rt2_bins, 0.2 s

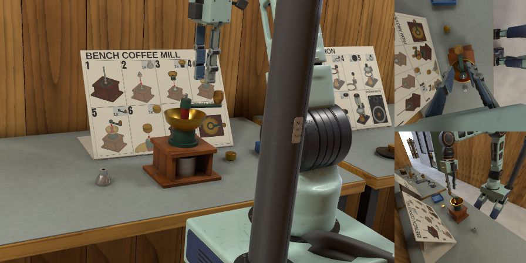R 513 -89 260, 0 0 -100, -100 -9 0, 34. Base. Camera -557 526 506, 83 -47 -31, -47 -88 7

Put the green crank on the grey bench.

0 126 131 121 128 127 114 192 128 128 128
